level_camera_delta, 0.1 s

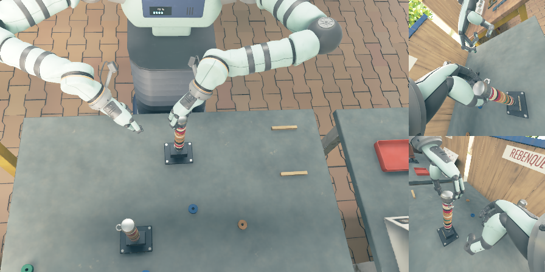R -109 869 456, 39 88 26, 56 0 -83, 28, tips 13 11 90, 13 67 92, 5 37 63. L 19 877 471, 1 100 1, 71 -1 70, 31, tips 13 -18 104, 20 -62 105, 5 -62 105. Base. Camera 1142, 9 90 43, 100 -10 0

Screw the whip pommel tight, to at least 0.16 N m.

R500500500500500500501t500500500i500500500m500500500 L501500500500554501485t500490498i499507499m500505499 B500500500
